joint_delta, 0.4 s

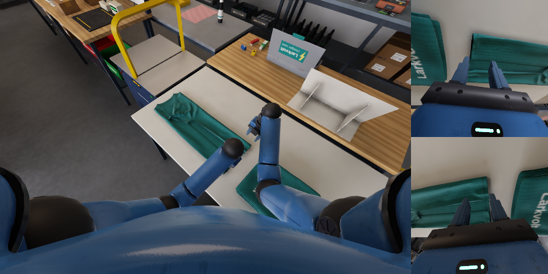R joints 7 14 97 5 -108 -142, 528 -255 144, 7 8 -99, -69 -72 -11, 45. L joints -50 11 101 -7 -105 3, 385 -106 144, 17 -2 -98, 69 71 10, 45. Torso joints 764. Base. Head 0 60. Camera 97 0 873, 50 0 -87, 0 -100 0

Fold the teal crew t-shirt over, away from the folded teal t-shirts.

R499501502500497501500 L499501501500496502500 T494 B500500500
